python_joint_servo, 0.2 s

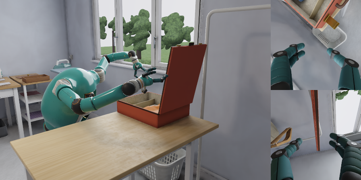R joints 94 59 -27 63 -32 44 35, 744 -172 394, 48 85 23, -87 43 23, 75, tips 0 -47 146, 12 45 147, -12 45 147. L joints 111 135 -68 119 -73 75 -158, 405 496 225, 43 5 -90, -90 -11 -43, 61, tips 0 40 145, 12 -38 147, -12 -38 147. Torso joints 351. Base. Camera 1080 -1417 624, -35 90 -25, 93 36 -1
right.servo_j([1.632, 1.023, -0.472, 1.094, -0.555, 0.765, 0.617])
right.gripper.move(0.075)
right.move_thumb(0.000, -0.047, 0.146)
right.move_index(0.012, 0.045, 0.147)
right.move_middle(-0.012, 0.045, 0.147)
left.servo_j([1.936, 2.354, -1.178, 2.076, -1.278, 1.311, -2.759])
left.gripper.move(0.061)
left.move_thumb(0.000, 0.040, 0.145)
left.move_index(0.012, -0.038, 0.147)
left.move_middle(-0.012, -0.038, 0.147)
torso.move(0.351)
base.move(0.000, 0.000, 0.000)

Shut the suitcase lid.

right.servo_j([1.641, 1.015, -0.471, 1.073, -0.552, 0.741, 0.631])
right.move_thumb(0.000, -0.046, 0.146)
right.move_index(0.012, 0.046, 0.147)
right.move_middle(-0.012, 0.046, 0.147)
left.move_thumb(0.000, 0.040, 0.146)
left.move_middle(-0.012, -0.038, 0.146)
